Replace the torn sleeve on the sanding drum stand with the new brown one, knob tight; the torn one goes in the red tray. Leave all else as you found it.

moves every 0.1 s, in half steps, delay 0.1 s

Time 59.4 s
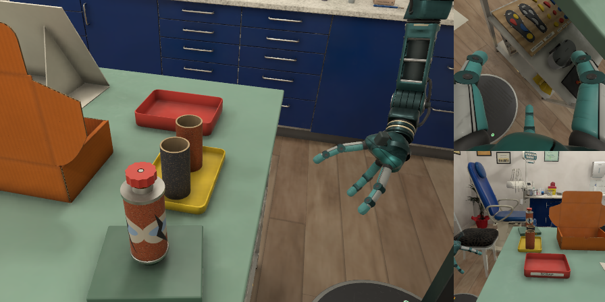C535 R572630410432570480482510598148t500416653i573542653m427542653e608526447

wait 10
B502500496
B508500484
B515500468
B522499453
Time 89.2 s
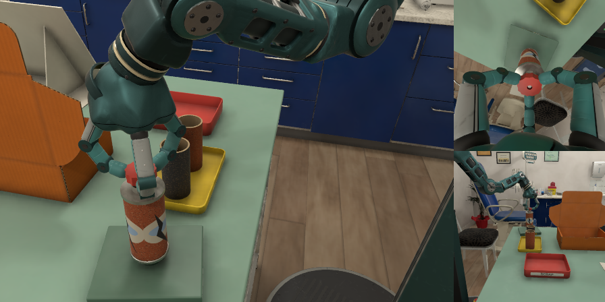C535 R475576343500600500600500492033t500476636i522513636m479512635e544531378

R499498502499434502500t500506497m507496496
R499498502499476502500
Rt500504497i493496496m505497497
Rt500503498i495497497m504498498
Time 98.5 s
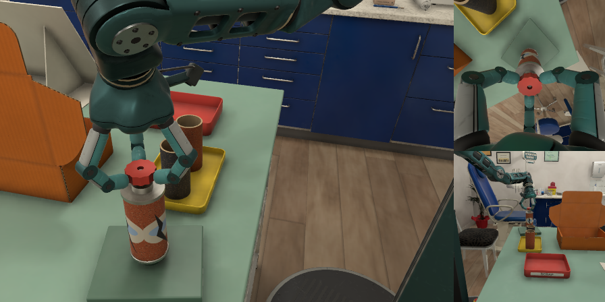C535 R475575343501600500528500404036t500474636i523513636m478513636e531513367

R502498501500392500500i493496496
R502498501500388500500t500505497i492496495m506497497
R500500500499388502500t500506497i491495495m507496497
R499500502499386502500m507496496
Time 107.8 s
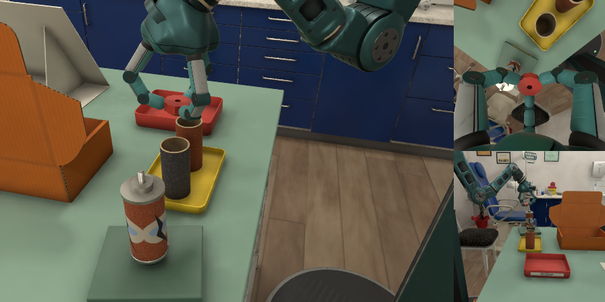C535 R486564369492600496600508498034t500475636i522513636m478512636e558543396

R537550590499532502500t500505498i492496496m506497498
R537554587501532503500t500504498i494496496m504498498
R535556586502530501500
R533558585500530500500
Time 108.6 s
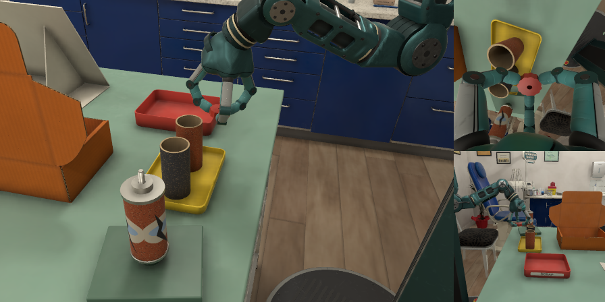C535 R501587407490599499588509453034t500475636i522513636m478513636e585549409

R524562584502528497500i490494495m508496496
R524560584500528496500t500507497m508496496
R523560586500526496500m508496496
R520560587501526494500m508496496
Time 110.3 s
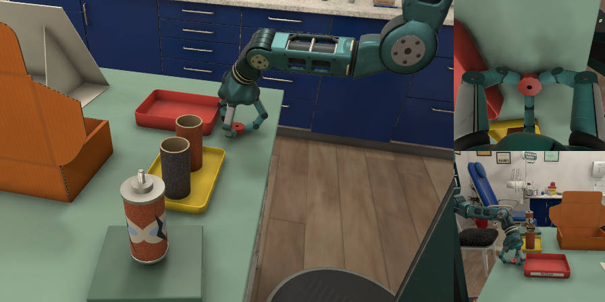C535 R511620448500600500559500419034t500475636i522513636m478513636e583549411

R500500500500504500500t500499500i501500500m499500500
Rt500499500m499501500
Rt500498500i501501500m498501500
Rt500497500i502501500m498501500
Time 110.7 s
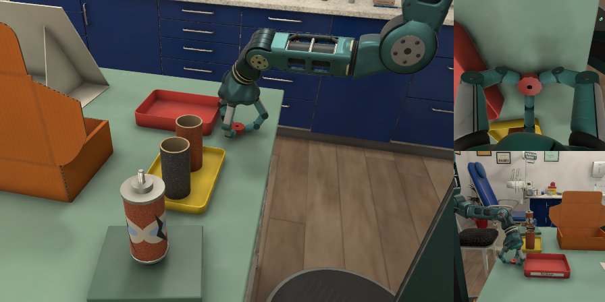C535 R512620448500600500558500418037t500473636i524514636m477513636e582549411

Rt500496500i504502500m497502500
Ri503502500m497502500
hold
R500498500t500499501
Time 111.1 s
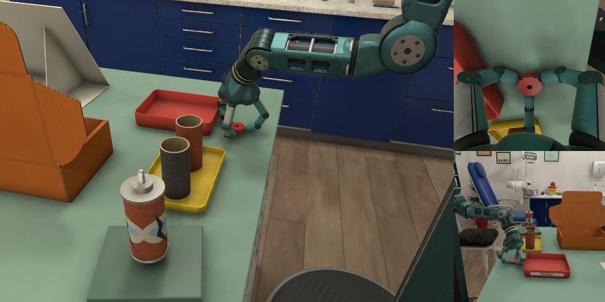C535 R511620448500600500558500418044t500470636i527515636m474515636e582549411

R500488500
R501478498t500501500i498499500m502499500
R500476493t500504500i496498500m503498500
R498478485
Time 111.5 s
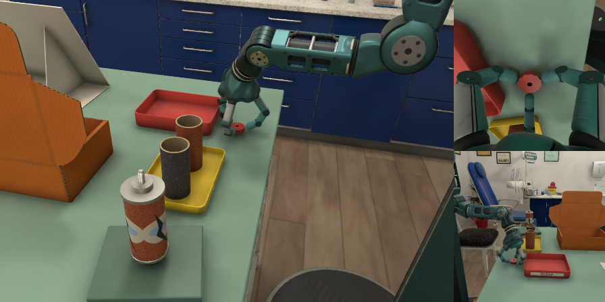C535 R511617448500600500558500418045t500469636i527516636m474515636e583549411

R493474465501500503500i499499499m501499499
R490468443501500505500t500504499i496498498m504498498
R486460422502500508500t500500499i499499500m501499500
R482454410500500507500t500501499i496498499m503498499
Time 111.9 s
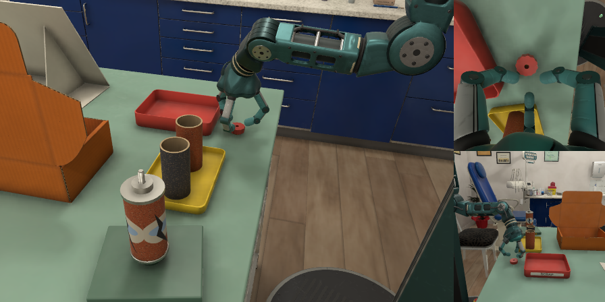C535 R510611441498600501558502418037t500473636i523514635m477513635e586549410

R478448408499498506500t500498501i501501501m499501501
R474444410499498506500t500499501
R473440412497500505500
R471438413496500502500
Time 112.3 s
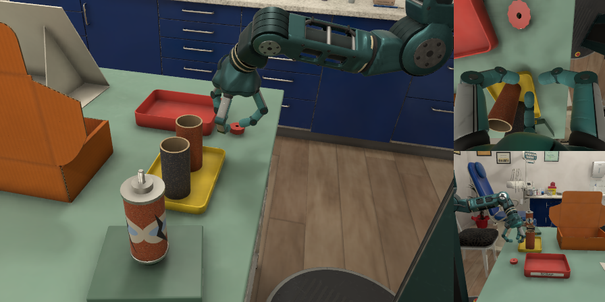C535 R506600421492600502558506419036t500473636i522513636m478513636e586549410

R470438414496500502500
R469436416495500501500
R468434418
R467434419
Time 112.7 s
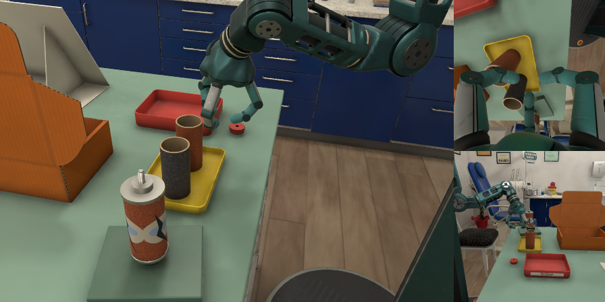C535 R499587403489599500558506418037t500473636i523513636m477513636e577549407

R465436418497500498500
R460438418
R459442417498500496500
R458446414499500495500
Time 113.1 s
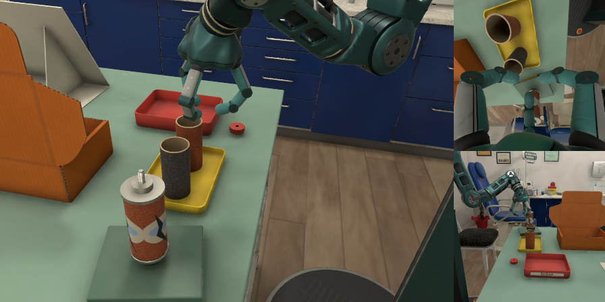C535 R492573385490599498557505418037t500473636i523513636m477513636e561545398

R457454412499500495500
R455466408499500495500
R458486403500502493500
R461506402501502494500
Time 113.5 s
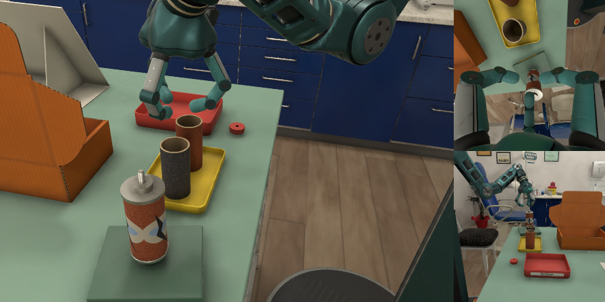C535 R482563366494600498557502418037t500473636i523513636m477513636e546535384

R468524409501502494500
R476538423501500494500
R486542450
R494542475500500500500
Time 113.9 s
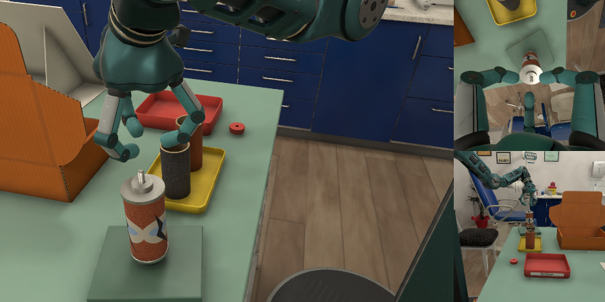C535 R476568346500600500556500417037t500473636i523513636m477513636e537523372

R500546493
R500546500
R499536502
R499520502t500503500i498499500m502499500
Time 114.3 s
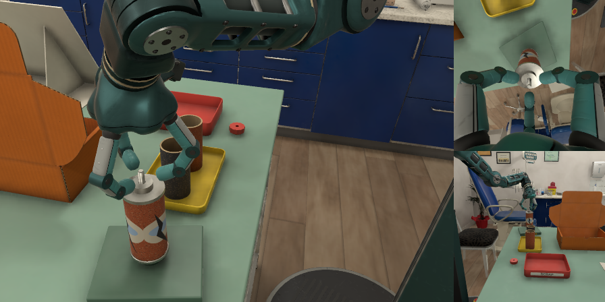C535 R475577343500600500556500417037t500473636i523513636m477513636e536521370

R500510500500498500500t500506500i493496500m507496500
Ri496498500m504498500
Ri496498500m504498500
R500500500500502500500t500502500i500500501m504498500
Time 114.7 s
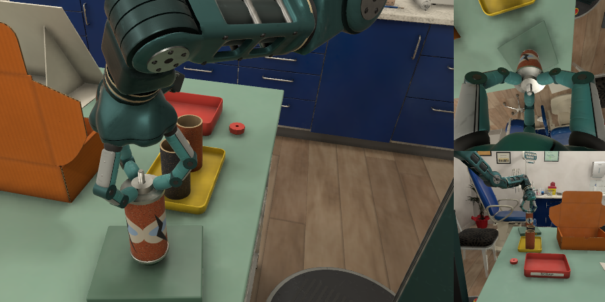C535 R475580343500600500557500418027t500478636i519511636m481511636e536521370

R499500502500500500500t500503500
R499500502500498500500t500499500i499500500m500500501
Rt500501499i496497498m502499498
R500502500500498500500t500503497i492496495m506497496
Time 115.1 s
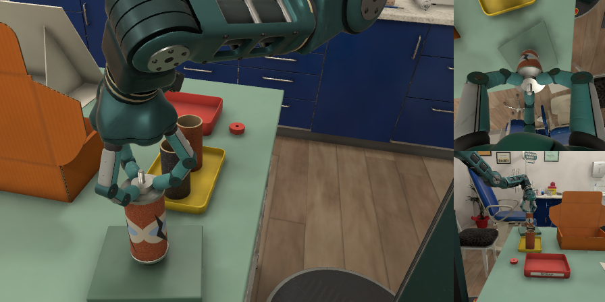C535 R475580343500600500557500418025t500479637i519511637m483510637e536521370

Rt500505496i491495494m508495494
Rt500505497i493496495m507496495
R500498500t500503498i494497497m505497497
R500486500
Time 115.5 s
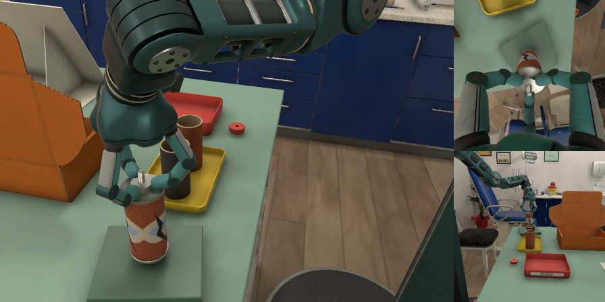C535 R475580343500600500558500419022t500480635i517510635m484509635e537521370

R500474500
R500462500
R501456503
R503460507
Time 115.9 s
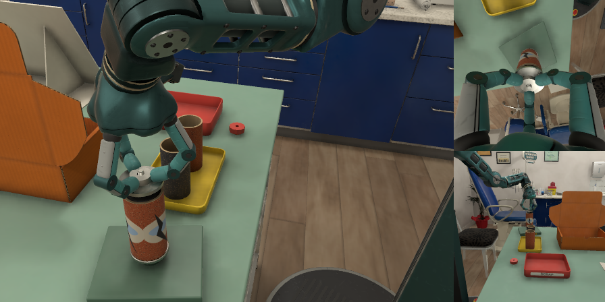C535 R475575343500600500558500419023t500480635i517510636m484509635e537521370

R507468516499500502500t500504498i493496496m507496496
R520468537498500503500
R531466561497500505500
R542480581497500505500
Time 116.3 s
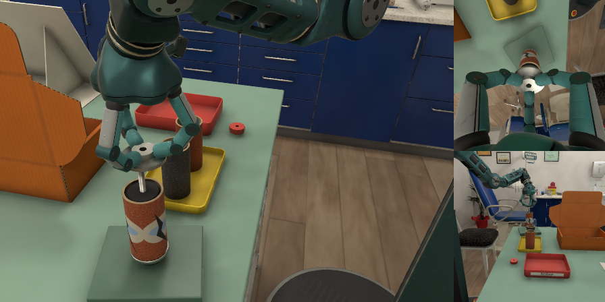C535 R477568347498600499558500418022t500480635i517510635m484509636e539525373

R550500592497500505500
R550522595500500504500
R546540590500500504500
R542552586501500503500
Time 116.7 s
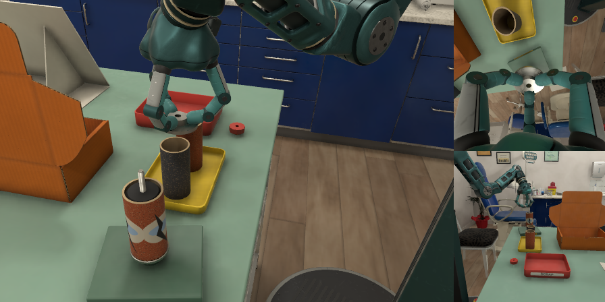C535 R486567366494600497558501418022t500480635i517510635m484509636e550537386

R540558585502500501500
R540558585502502501500
R540556585503502502500
R540554585
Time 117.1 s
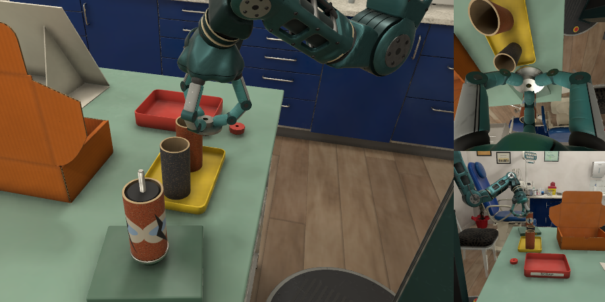C535 R495579384492600497558502418022t500480635i517510635m484509636e565546399

R541552587503500499500
R541552587504500498500
R539552586504502498500
R538556585503502495500
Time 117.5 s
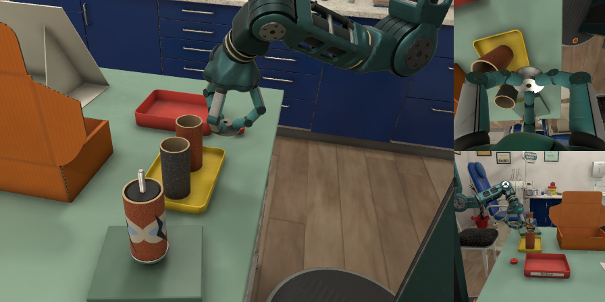C535 R504591403493600499557503418022t500480635i517510635m484509636e580549408

R536564580503500495500
R528576566501500494500
R521582550501502494500
R513574529501502494500
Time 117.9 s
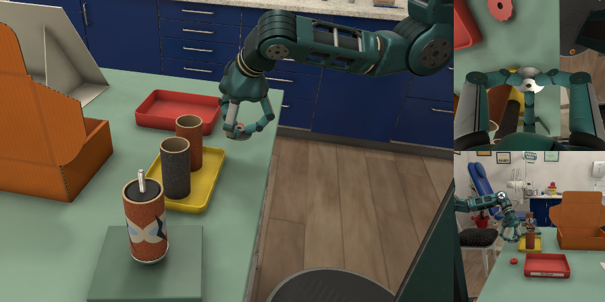C535 R511605420497600500557502418022t500480635i517510635m484509636e589549410

R504560512m506495495
R499540502m506495495
R500524500m506495495
R500510500500500500500m506495496
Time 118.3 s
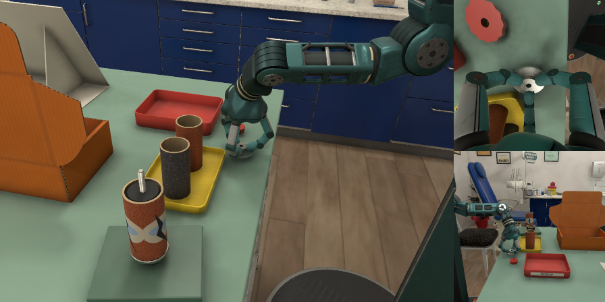C535 R513618424500600500556500417022t500480635i517510635m484509635e588549410

Rm506495496
R500500500m506495496
Rm506495495
Rt500503499i495497497m505496497
R500500500500502500500t500501499i498499499m502499499
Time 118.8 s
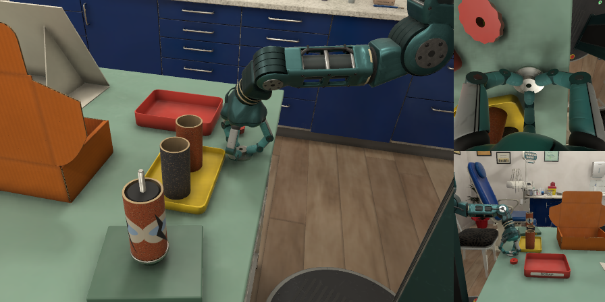C535 R513620424500600500556500417022t500480635i517510635m484509635e588549410

R500500500500504500500t500499500i501500500m499500500
Rt500499500m499501500
Rt500498500i502501500m498501500
Rt500497500i502501500m498501500
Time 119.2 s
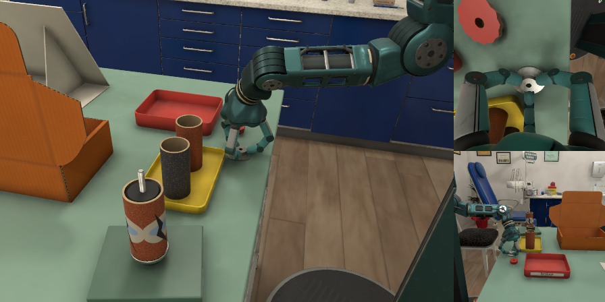C535 R513620424500600500555500416026t500478636i518511636m482510636e588549410

Rt500494500i505503500m494504500
Ri505503500m494504500
hold
Rt500499501m497501501
R500498500t500495502i505503502m495503502
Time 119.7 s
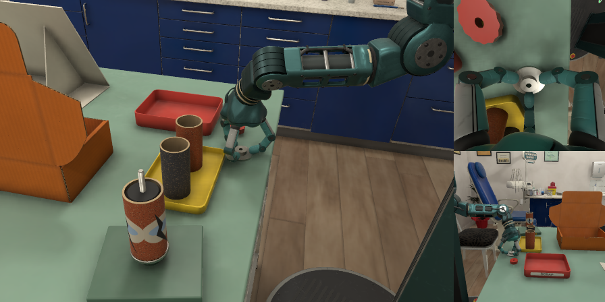C535 R513620424500600500555500416038t500472636i523513636m477513636e587549410

R500488500t500491507i510506509m490506509
R501478498t500486515i513508516m486508516
R499472495499498502500t500487513i512507513m488507513
R497468486501492503500t500492508i508504507m493504507
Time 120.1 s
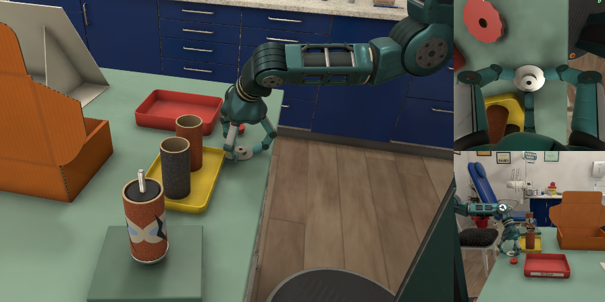C535 R513618424500600500555500416059t500463644i533519645m467519645e588549410

R492452470500484507500
R490436454499476509500
R489426440500470512500t500498500
R491422429499468513500
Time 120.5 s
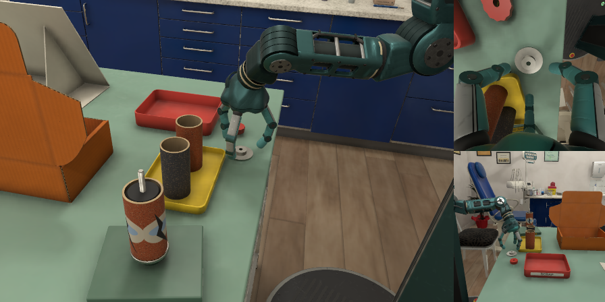C535 R511607418495600500564503423076t500455652i540523652m460523652e591549410

R488426423499468513500
R482432417499466513500
R475440413499466513500
R470448410498468515500
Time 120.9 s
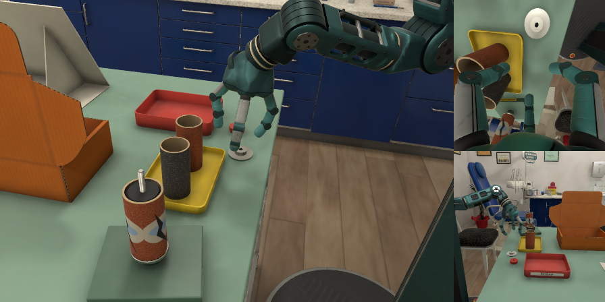C535 R509591401485599498580511441077t500453652i540523652m460523652e593549412

R462456407498468515500
R457460409498466515500
R451464410500466516500
R448466411500468516500
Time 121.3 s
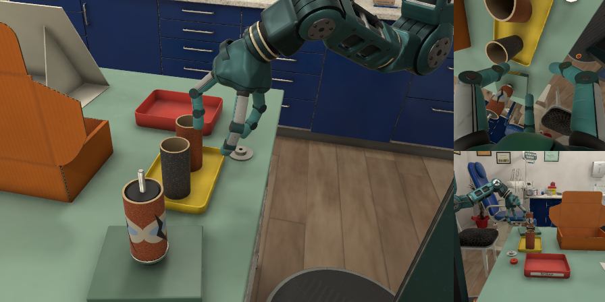C535 R500581382475597493590520462077t500453652i540523652m460523652e586549409

R446468412497468517500
R442470414497468517500
R441472416499468518500
R440472417499468518500
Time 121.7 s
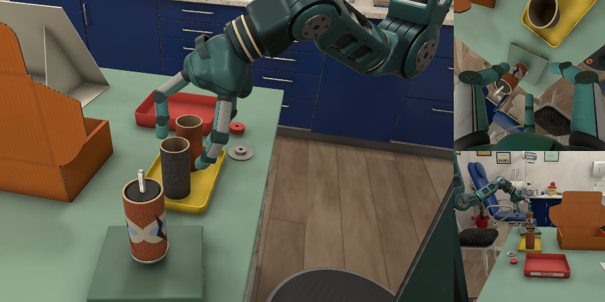C535 R488574362466593486594532484077t500453652i540523652m460523652e576548403

R445476428498472515500
R453482442497476512500
R470494464498484508500
R484508484499492506500
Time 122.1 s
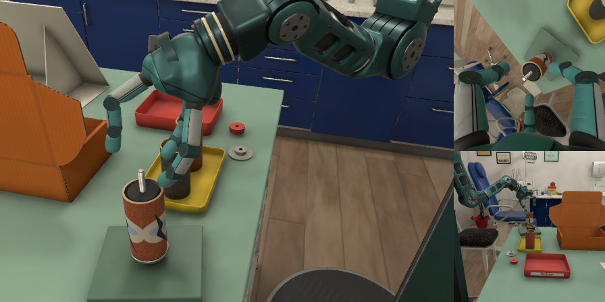C535 R477569346460589478591542504077t500453652i540523652m460523652e567546396

R493534496
R498558499
R502574501
R502576501t500503499i498499500m502499500
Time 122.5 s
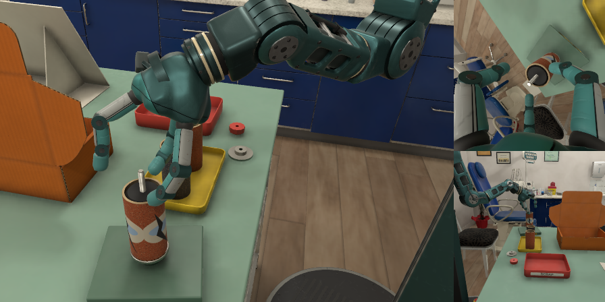C535 R474575343459588476590544507077t500453652i540523652m460523652e566546396

R500558500t500508493i493496493m507496493
R500536500t500511488i490494488m510494487
R501516503498502499500t500512486i489494486m511494486
Rt500510491i493496493m507496493
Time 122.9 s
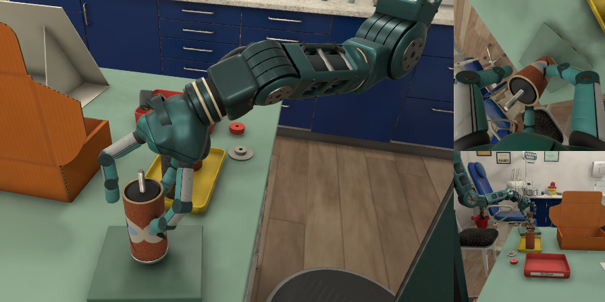C535 R474588343459588476590544507060t500462646i533519646m467519646e568546397

Rt500505501i499499503m502499503
R502498501502498501500t500504503i494497503m507496503
Rt500507501i489494500m512493499
Rt500508498i489494497m513493496
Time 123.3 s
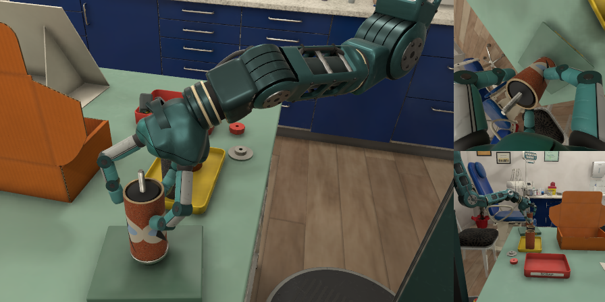C535 R474589343459588476590544506054t500465643i530517643m469518643e568546397

R500502500i489494496
hold
R500500500
R500490500
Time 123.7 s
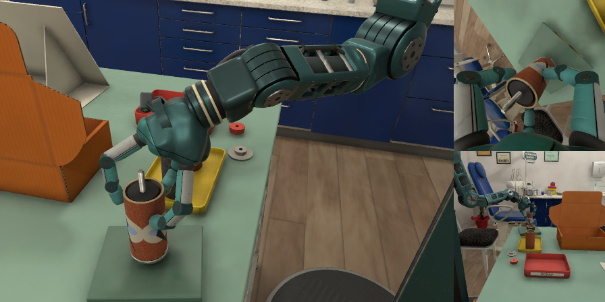C535 R474588344459588476590544507052t500466644i530517644m470517644e568546397

R500472500
R500444500
R500422500
R500408500
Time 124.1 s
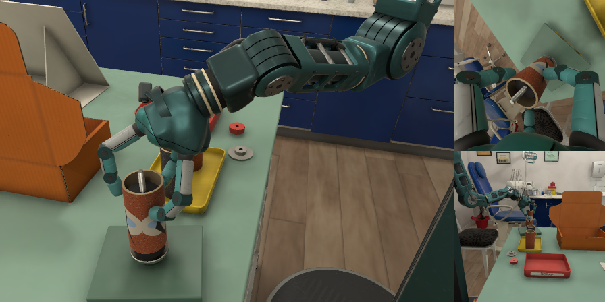C535 R474583344459588476590543507052t500466644i530517644m470517644e568546397

R498402499
R498400499
R497404501
R499410509497506501500
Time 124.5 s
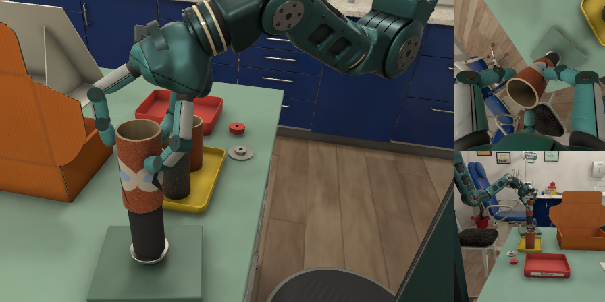C535 R474562344459588476590544507052t500466644i529517644m470517644e564545394

R501422526497512501500t500506498
R504440556500518500500i489495496
R505458582500520500500i489495496
R503480600498522499500i489495496
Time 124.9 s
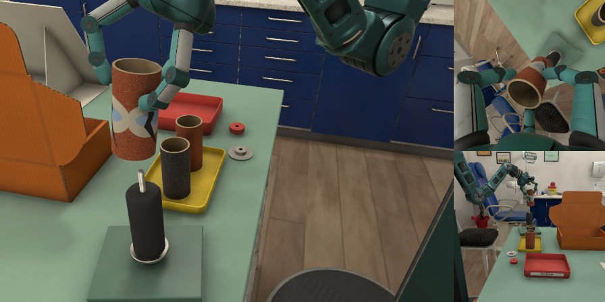C535 R475546350457587478590544499050t500467643i529517644m470517644e559543392

R502500606499522497500
R499514607501522498500
R499522607501522498500i489495496
R499530604501522498500i489495496
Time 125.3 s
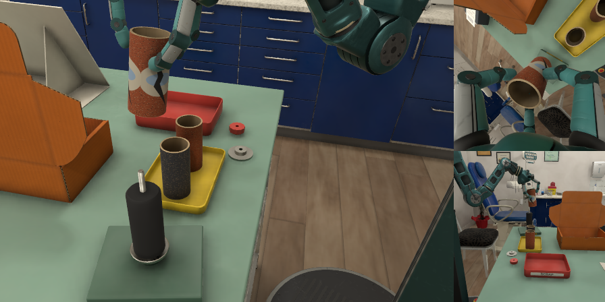C535 R475544372455588484589543484050t500467643i529517644m470517644e562545399

R498536601501524498500i489495496
R497540598503524499500i489495496
R497542598503522499500i488495496
R497546598501522498500i488495496
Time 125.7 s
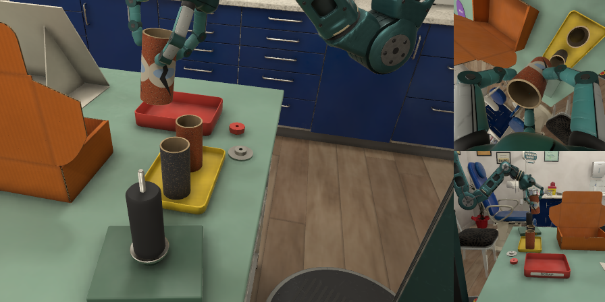C535 R474552394454588493585542470050t500467643i529517644m470517644e568547406

R495548597501524498500i488496496
R495550595501524498500t500505498i488496495
R495552595501524498500i488496495m512494495
R496552593502522497500i488496495m512494495
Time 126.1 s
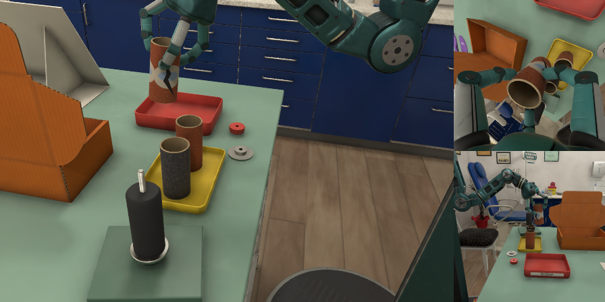C535 R474562416455589500580541456050t500467643i529517644m470517644e573548409

R496552593500522496500i488496496m512494496
R495550595500524496500i488496496m512494496
R495552595502524497500i488496496m512494496
R495552595502524497500i488496495m512494495
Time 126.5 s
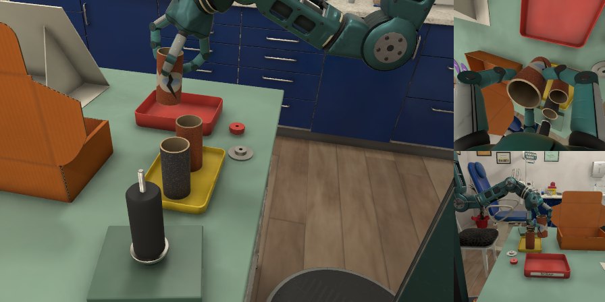C535 R473574436458590507573538443050t500467643i529517644m471517644e572548412

R496550593500524496500i488496495m512494495
R498542590500522496500i488496495m512495495
R499536579500520496500t500505499i488496496m512495496
R500526558500514496500i488496496m512495496
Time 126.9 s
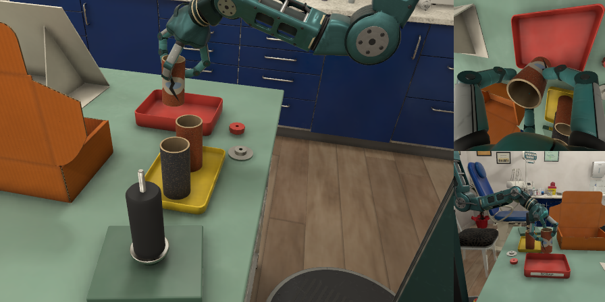C535 R472584457463592514563536431050t500467643i529517644m471517643e567547416

R498516534501508498500i488497495m512495495
R500506516i488497495m512495495
Ri488497495m512495496
Ri488497495m512495496
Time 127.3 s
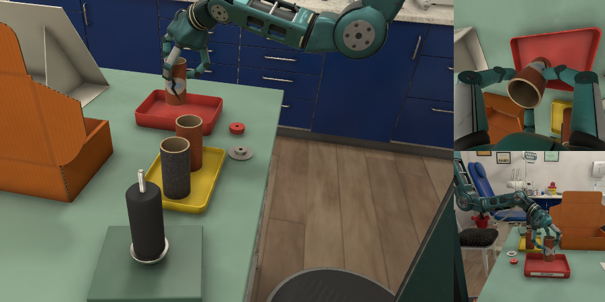C535 R472589466466593516559535427050t500467644i529517644m471517643e563546419

Ri488497496m512495496
R501502498i488497496m512495496
R504506500i488497496m512495496
R508514502501500498500i488497496m512495496
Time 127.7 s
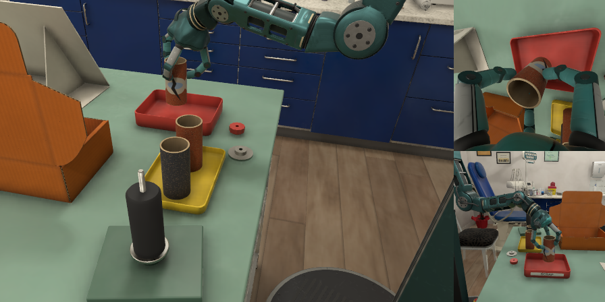C535 R472589466466592517559535427050t500467644i529517644m471517644e564546419

R512530503i487497496m512495496
R514540504i487497496m512495496
R510538503i487497496m512495496
R503530502i487497495m512495496
